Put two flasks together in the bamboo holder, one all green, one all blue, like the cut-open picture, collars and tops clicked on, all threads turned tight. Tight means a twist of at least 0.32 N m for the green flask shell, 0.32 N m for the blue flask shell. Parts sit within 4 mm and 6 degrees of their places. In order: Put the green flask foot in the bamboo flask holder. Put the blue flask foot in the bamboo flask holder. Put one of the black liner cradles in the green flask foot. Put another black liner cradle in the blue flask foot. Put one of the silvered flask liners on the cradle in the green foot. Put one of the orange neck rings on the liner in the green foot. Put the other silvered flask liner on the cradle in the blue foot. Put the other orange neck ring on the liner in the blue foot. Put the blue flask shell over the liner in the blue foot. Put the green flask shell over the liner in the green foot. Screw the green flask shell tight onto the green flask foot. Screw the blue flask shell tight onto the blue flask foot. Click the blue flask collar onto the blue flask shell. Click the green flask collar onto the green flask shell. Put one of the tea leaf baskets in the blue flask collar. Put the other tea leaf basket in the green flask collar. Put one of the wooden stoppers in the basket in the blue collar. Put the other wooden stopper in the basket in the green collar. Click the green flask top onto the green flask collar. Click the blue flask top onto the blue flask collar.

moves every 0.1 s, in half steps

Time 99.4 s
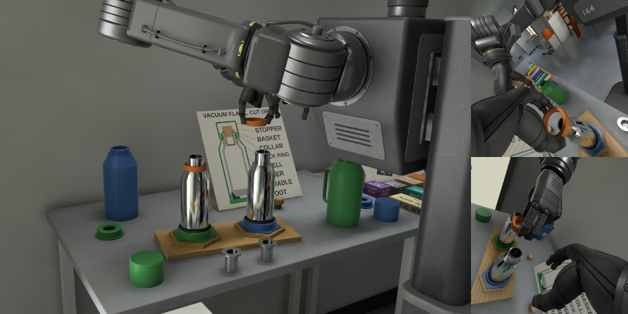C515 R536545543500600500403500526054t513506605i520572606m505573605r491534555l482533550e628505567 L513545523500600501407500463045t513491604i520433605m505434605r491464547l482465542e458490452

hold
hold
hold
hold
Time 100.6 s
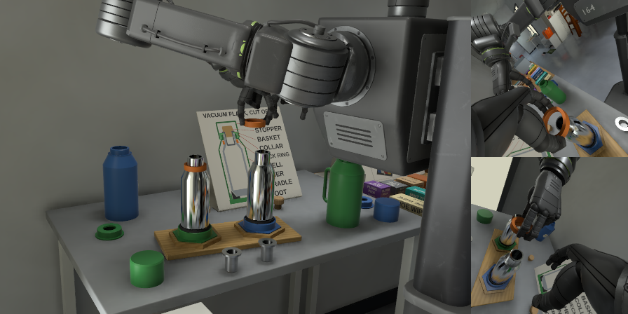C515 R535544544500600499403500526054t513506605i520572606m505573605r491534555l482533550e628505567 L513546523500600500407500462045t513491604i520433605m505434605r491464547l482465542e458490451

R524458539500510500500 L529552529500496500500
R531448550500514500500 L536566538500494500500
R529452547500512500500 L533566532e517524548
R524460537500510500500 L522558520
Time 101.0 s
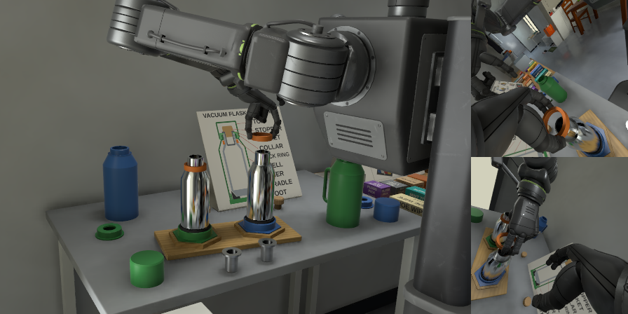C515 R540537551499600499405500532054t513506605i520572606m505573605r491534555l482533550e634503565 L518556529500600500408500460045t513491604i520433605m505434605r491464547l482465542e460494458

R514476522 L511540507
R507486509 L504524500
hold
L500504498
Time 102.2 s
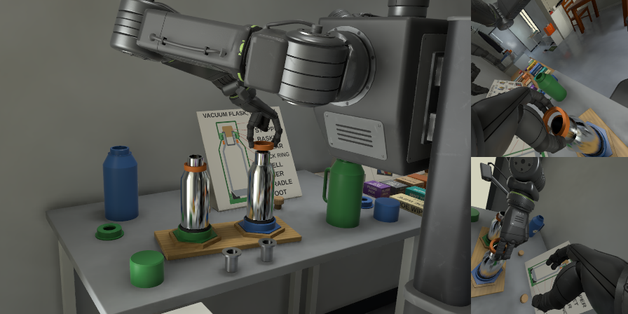C515 R541535553500600499406500533054t513506604i520572606m505573605r491534555l482533550e636502564 L519560529500600500409500460045t513491604i520433605m505434605r491464547l482465542e461496461

L500498496
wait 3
L500512500
L500524502
L500536502
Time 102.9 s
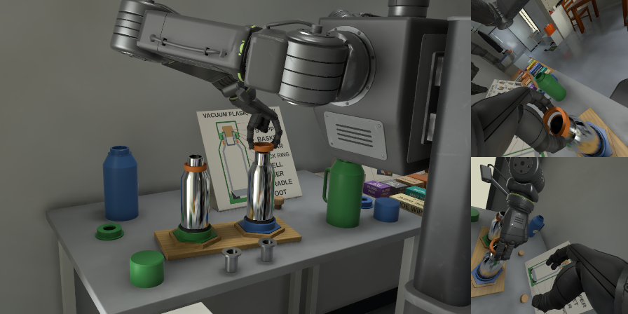C515 R541535553500600499406500533054t513506605i520572606m505573605r491534555l482533550e636502564 L519562529500600500409500460045t513491604i520433605m505434605r491464547l482465542e461497461

L500540500
L500540498
L500538496
L500526496
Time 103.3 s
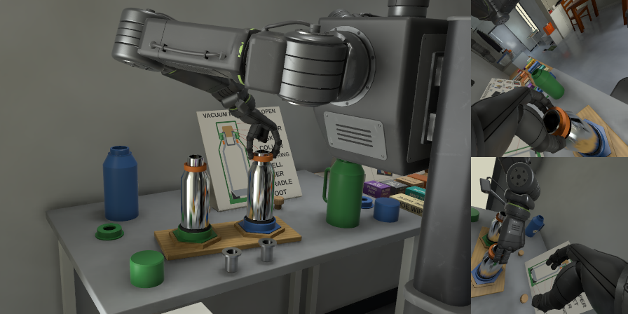C515 R541535553500600499406500533054t513506605i520572606m505573605r491534555l482533550e636502564 L519568530500600500408500460045t513491604i520433605m505434605r491464547l482465542e461501462

hold
L500504498
hold
hold
hold
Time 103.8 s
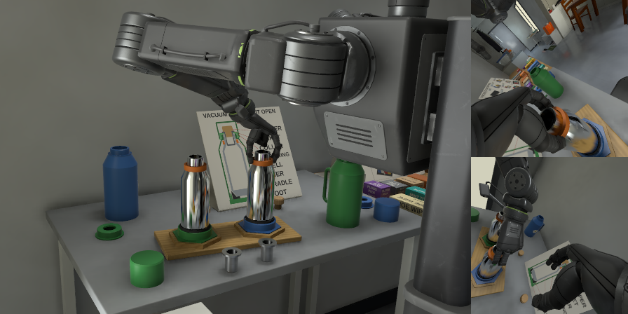C515 R541535553500600499406500533054t513506605i520572606m505573605r491534555l482533550e636502564 L519570530500600500409500460045t513491604i520433605m505434605r491464547l482465542e461502462

L500498498500498500500t500492499i499504499m500504499
L500498498500496500500t499500500i500501500m500501500
Lt500501500i500499500m500499500
L500494496t500501500i500498500m500498500
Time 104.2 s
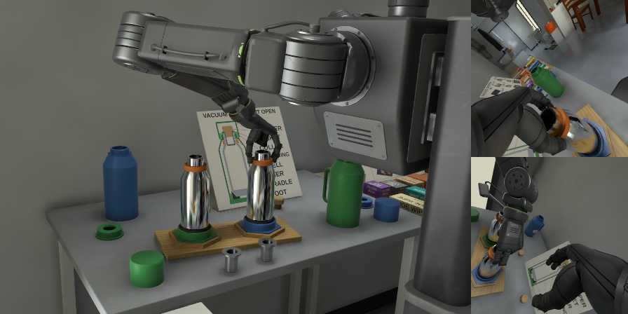C515 R541535553500600499406500533054t513506605i520572606m505573605r491534555l482533550e636502564 L519570530500600500409500458049t512494604i520432605m505432605r491464547l482465542e461502462

L500476496t500501500i500497500m500497500e502482500
L494454501500496500500t500502500i500497500m500497500
L468442521500480500500t500507500i500492500m500491500r500500502l500501503
L435444543500458500500t500507500i500491500m500490500r500501503
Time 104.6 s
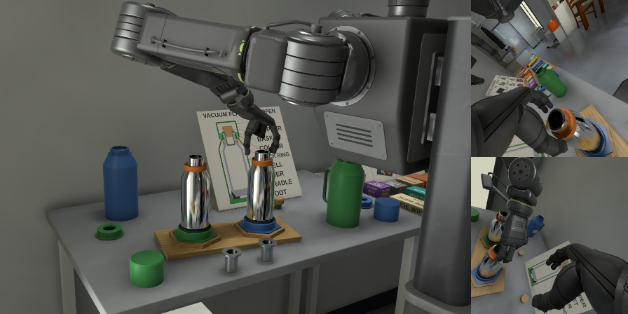C515 R541535553500600499406500533054t513506605i520572606m505573605r491534555l482533550e636502564 L518565531500600500410500456055t512496604i520428605m505428605r491464547l482465543e461498461

L400460568500438500500r500502506l501502505e499468488
L379478582500426500500r500500504l500501502e504474498
L368490590500418500500r500500503l501502503e509478509
L361496592502414500500i500499500r500500502e514482520
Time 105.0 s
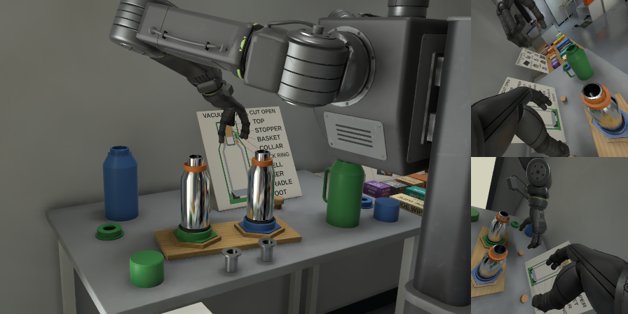C515 R541535553500600499406500534054t513506605i520572606m505573605r491534555l482533550e636502564 L498560545501600499437500422068t512501604i520421605m505420605r491465553l482468548e461494460

L358498583502412502500l501501502e518480524
L353498573502412502500r500500502e521478526
L347496554502412502500e521476526
L341496535504412502500r500500501l500499501e512488517
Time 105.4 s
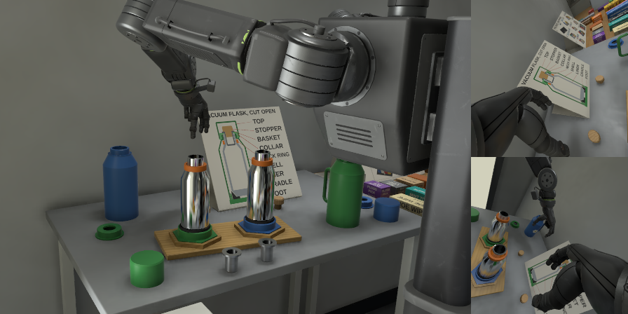C515 R541535553500600499406500534054t513506605i520572606m505573605r491534555l482533550e636502564 L475560556501600499480499402068t512501604i520420605m505420605r491466555l482468549e464491464

L337496517504414504500e500508502
L333498500502414504500e492524497
L332498490502414502500e492530501
L331500484502412502500e497532510
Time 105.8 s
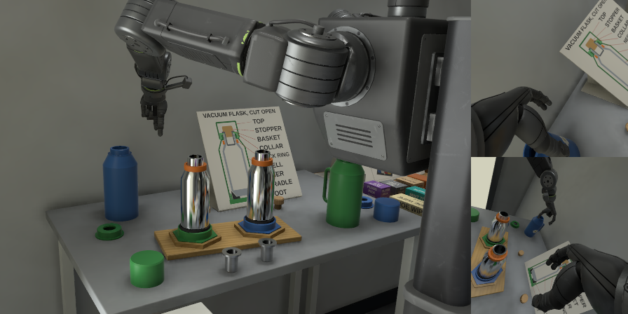C515 R541535553500600499406500534054t513506605i520572606m505573605r491534555l482533550e636502564 L449559558501600500527500404068t512501604i520420605m505420605r491466555l482467550e463493464

L339504483502416502500
L355512484500424504500e513546532
L399528489500448504500e515548532
L445540492500470502500e509550525
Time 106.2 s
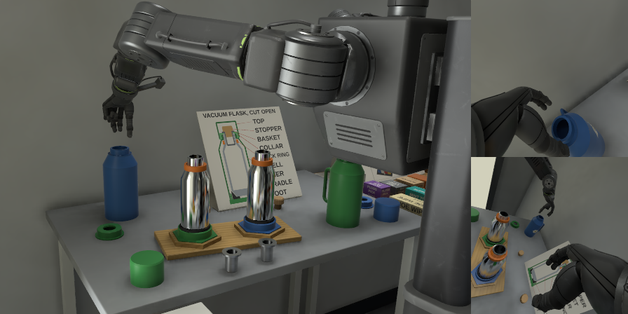C515 R541535553500600499406500534054t513506604i520572606m505573605r491534555l482533550e636502564 L428561556501600500559499419068t512501604i520420605m505420605r491466555l482467550e464499467

L481536494e506532515
Le503520510
L500508496
hold
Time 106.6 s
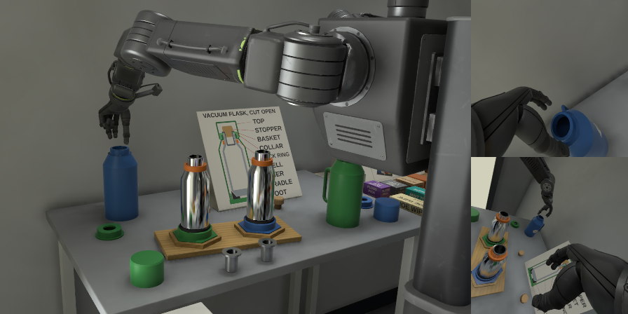C515 R541535553500600499406500533054t513506605i520572606m505573605r491534555l482533550e636502564 L426566556501600500563500422068t512501604i520420605m505420605r491466555l482467550e464502468

hold
L500512498
L502522498
L502534496
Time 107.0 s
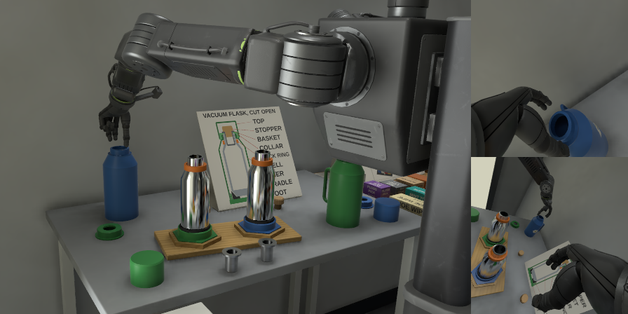C515 R541535553500600499406500533054t513506604i520572606m505573605r491534555l482533550e636502564 L426567556500600500563500422068t512501604i520420605m505420605r491466555l482467550e465503469

L502536496
L502528496
hold
hold
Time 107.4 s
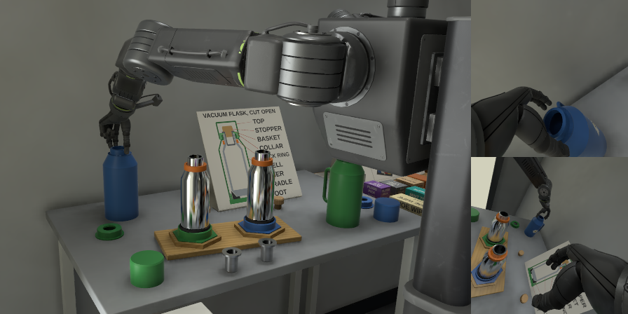C515 R541535553500600499406500533054t513506605i520572606m505573605r491534555l482533550e636502564 L426572556500600500563500422068t512501604i520420605m505420605r491466555l482467550e465506469

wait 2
L500502496500500502500t500494500i500506500m500505500
Lt500488500i500512500m500511500
L502504498t500487500i500512500m500512500
Lt500488500i500512500m500512500
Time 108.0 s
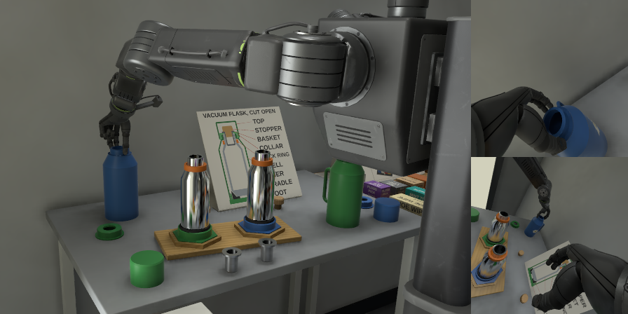C515 R541535553500600499406500533054t513506605i520572606m505573605r491534555l482533550e636502564 L426573556500600500563500422049t512492604i520431605m505430605r491466555l482467550e465506469

Lt500489500i500512500m500512500
L502500496t501496500i500502500m500502499
Lt502483498i499505499m500506498r500500499l500500499
L503496494t503471494i498510498m500510496r500500497l501500498
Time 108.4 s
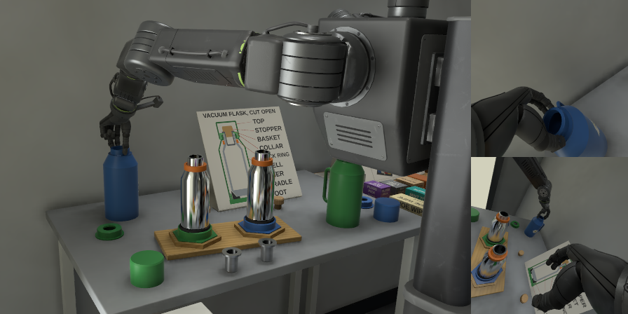C515 R541535553500600499406500533054t513506604i520572606m505573605r491534555l482533550e636502564 L426573556499600500563500422044t512490605i520433606m505433605r491466555l482467550e465507470

L503474494t503469492i498514497m500514496
L511444493500504500500t503469492i498517497m500516496l501500498
L538406488500514500500r500500498l500500498
L569378479500524500500r500500498e479410448
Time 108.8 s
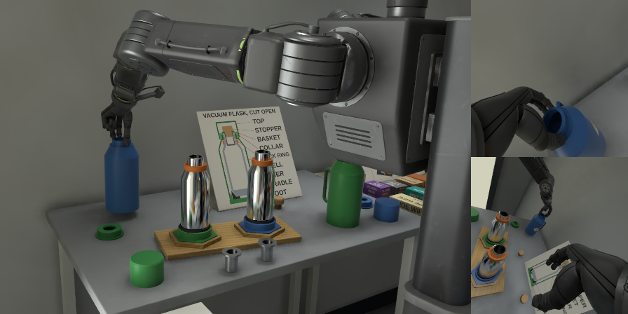C515 R541535554500600499406500533054t513506605i520572606m505573605r491534555l482533550e636502564 L428564555499600500560500420042t513488605i520434605m505433605r492466552l482467547e464502467

L596364470500534500500m500516495r500500498l500500498e481398434
L612358466500540498500e487402432
L619358462500542498500t502469491r500500498l501499498
L621358463500544498500
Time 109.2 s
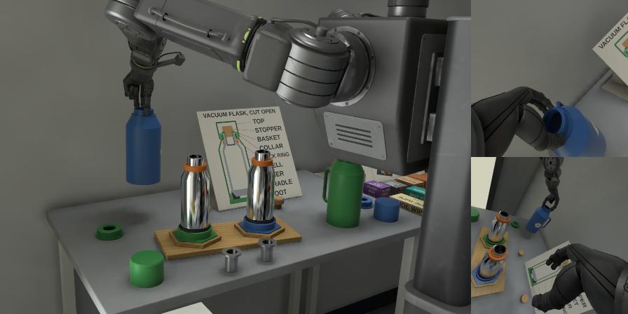C515 R541535553500600499406500533054t513506605i520572606m505573605r491534555l482533550e636502564 L445543550499600501542501409042t512489605i520434605m505433605r492466549l482467545e461486456

L621358463498544498500
L623360463498544498500r500499498l500499499e507442452
L629370462498546498500e512446463
L641382459498550500500e513452469
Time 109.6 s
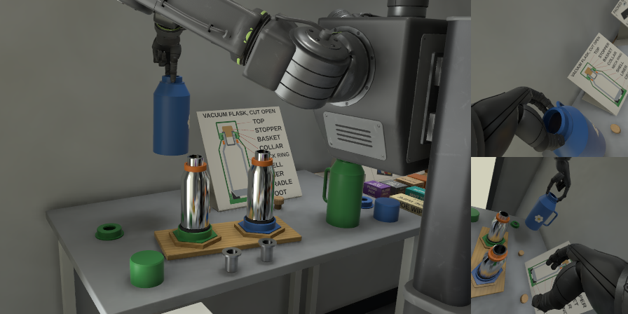C515 R541535553500600499406500533054t513506605i520572606m505573605r491534555l482533550e636502564 L465521545499600501519501402042t512488604i520434605m505433605r492465548l482465543e462476447

L654408454498556500500e511464475
L666436451498560500500e508474483
L672464450498564498500e507484493
L677484449498564498500e506492505
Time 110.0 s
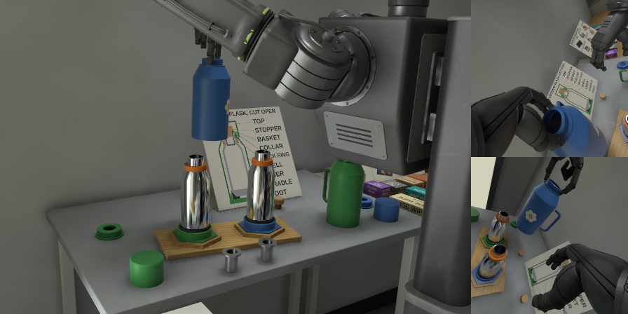C515 R541535553500600499406500533054t513506604i520572606m505573605r491534555l482533550e636502564 L490512538499600500487500401042t512488604i520434605m505433605r492465548l482465543e463470443

L675494448500564498500e508494515
L666502449500562498500e509496525
L631512460500550498500e509500527
L592522472498534498500
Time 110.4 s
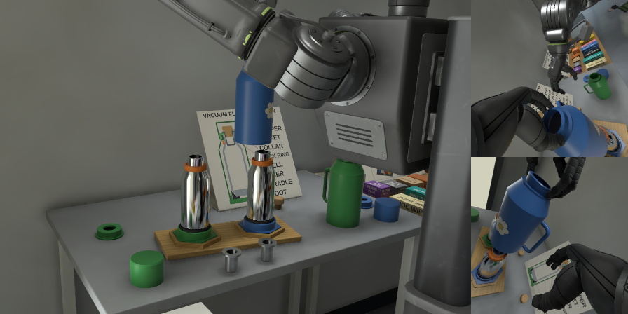C515 R541535553500600499406500533054t513506605i520572606m505573605r491534555l482533550e636502564 L515512531499600501457500410042t512488604i520434605m505433605r492465548l482465543e465469446

L550522483
L523516490
L509508495500504498500
hold
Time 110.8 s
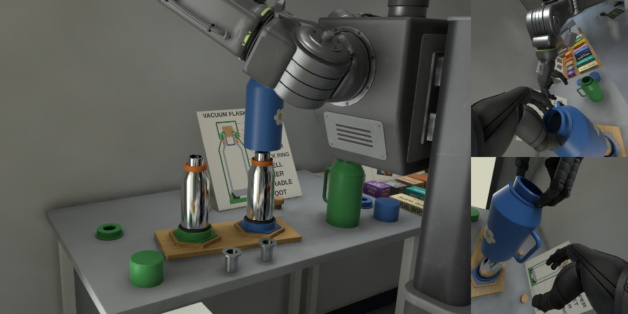C515 R541535554500600499406500533054t513506605i520572606m505573605r491534555l482533550e636502564 L519515530499600500453500412042t512488604i520434605m505433605r492465548l482465543e465470448

hold
hold
L500518498500500498500
L500540500500500496500
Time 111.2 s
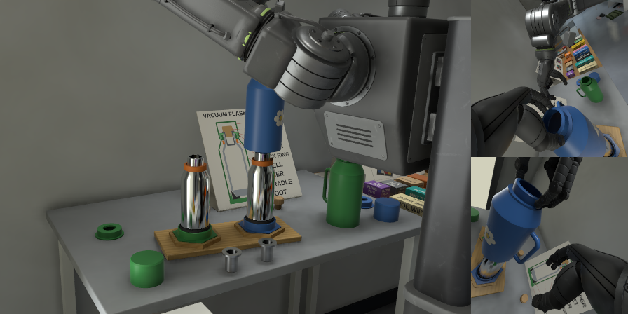C515 R541535553500600499406500533054t513506605i520572606m505573605r491534555l482533550e636502564 L519517530500600500452500412042t512488604i520434605m505433605r492465548l482465543e465470448

L500570500
L500590498e490530515
L500604498e490532519
L500610496e492534521
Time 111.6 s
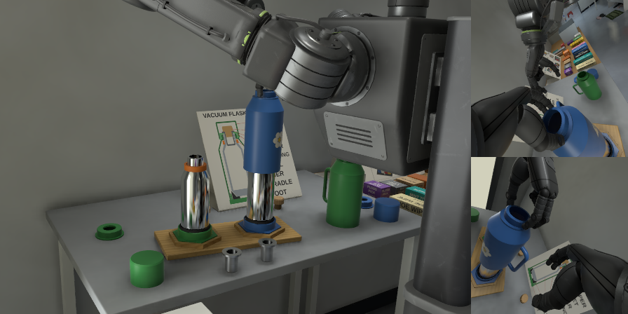C515 R541535553500600499406500533054t513506605i520572606m505573605r491534555l482533550e636502564 L519531530501600500452501412042t512488604i520434605m505433605r492465547l482465543e463475450

L500610496500500500500e493538525
L500610496e493542527
L500606496e495544530
L500600496e495544528
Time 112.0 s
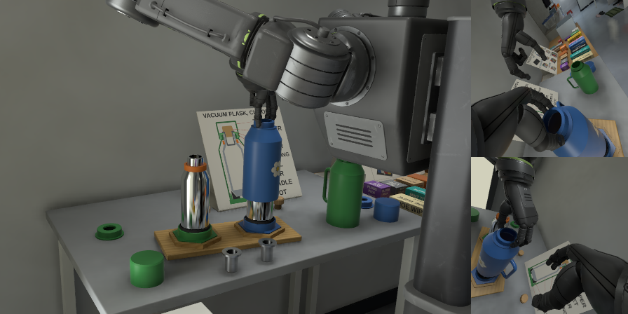C515 R541535553500600499406500534054t513506604i520572606m505573605r491534555l482533550e636502564 L519549530501600500452500412042t512488604i520434605m505433605r492465547l482465543e462481454

L500582496
L502564496
L502540496t504469492m500515496r500499499l500499499
L500522496
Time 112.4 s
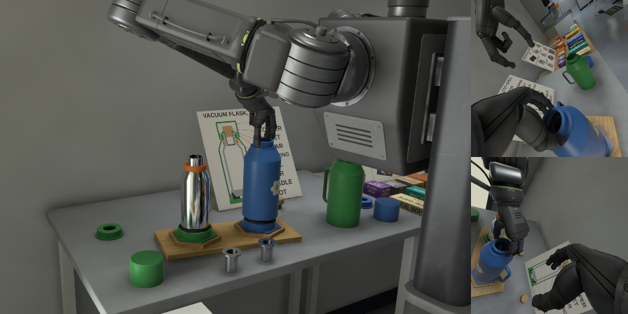C515 R541535553500600499406500533054t513506605i520572606m505573605r491534555l482533550e636502564 L519559530501600500452500412042t512489605i520434605m505433605r492465547l482465543e461487457

L500510496
hold
hold
hold
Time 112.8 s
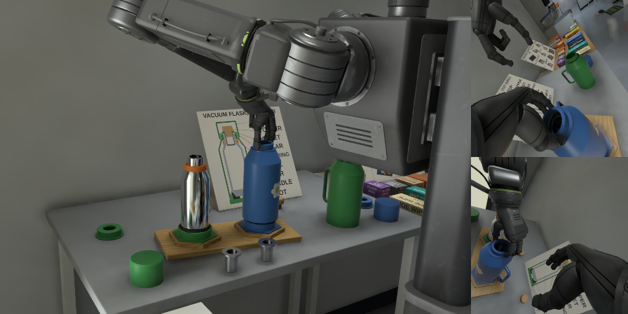C515 R541535553500600499406500533054t513506604i520572606m505573605r491534555l482533550e636502564 L519560530501600500452500412042t513489605i520434605m505433605r492464547l482464542e461488458

L500506496
L499514494
L499522494500500502500
L500522496
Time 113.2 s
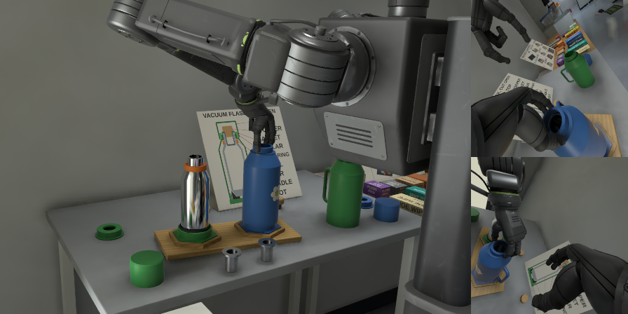C515 R541535553500600499406500533054t513506604i520572606m505573605r491534555l482533550e636502564 L519562530501600500452500412042t513489605i520434605m505433605r492464547l482464542e461489458

L500516496
hold
hold
hold
hold
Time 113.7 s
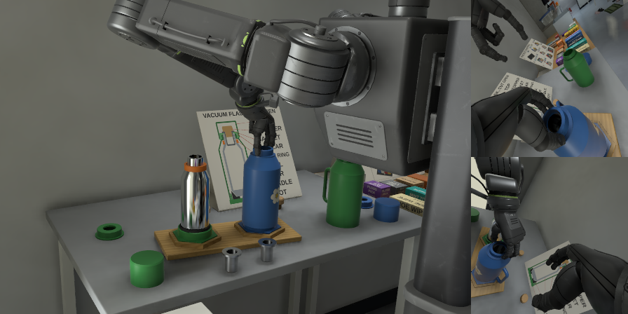C515 R541535553500600499406500533054t513506604i520572606m505573605r491534555l482533550e636502564 L519564529501600500452500412042t513489605i520434605m505434605r492464547l482464542e461490458

R518512500502492500500t500494500i500506500m500506500 L500502498500498500500t501484498i499508499m500508499
R542528501502480500500t500493500i500507500m500507500 L500500498500496500500t499500500i500501500m500501500
R576554502500464500500i500506499 Lt500501500i500499500m500499500
R604572505500450500500 L500496498t500501500i500498500m500498500
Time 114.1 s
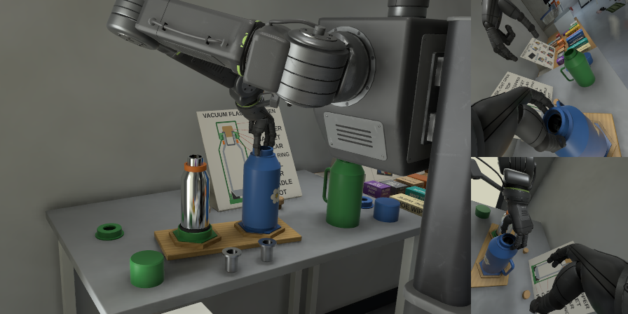C515 R546539554500600500403500525066t513500605i520579606m505579605r491534555l482533550e643504561 L519564530501600500453500412046t513491605i521433605m505432606r492464547l482464542e461490459

R624586505500440500500 L496478496500498500500t500501500i500498500m500498500
R634592506500436500500 L485460488500494500500t500502500i500497500m500497500
R632592506500436500500 L451452471500482500500t500508500i499492500m500492500r500500502l500501503e484468442
R622590505500440500500 L413458450500468500500t500510500i499490500m500490500r500501503l500501502e472474406
